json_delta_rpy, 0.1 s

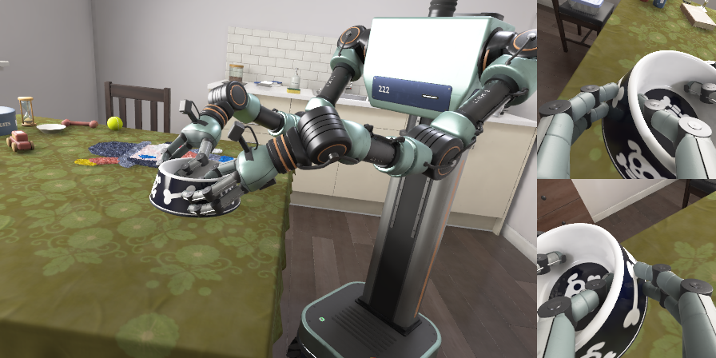R 757 -103 179, 74 38 -55, 33 -93 -18, 18, tips 0 -16 145, 12 14 146, -12 24 146. L 774 13 183, 64 -57 -52, -56 -81 19, 17, tips 0 14 145, 12 -16 146, -12 -26 146. Camera 1040 491 417, -63 -70 -34, -77 64 10

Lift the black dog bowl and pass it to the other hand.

{"right": {"grip": 0.03}, "left": {"thumb": {"thumb_x": 0.0, "thumb_y": 4.3, "thumb_z": 1.2}, "index": {"index_x": 0.0, "index_y": -3.1, "index_z": 0.6}, "middle": {"middle_x": 0.0, "middle_y": -3.6, "middle_z": 0.5}}}
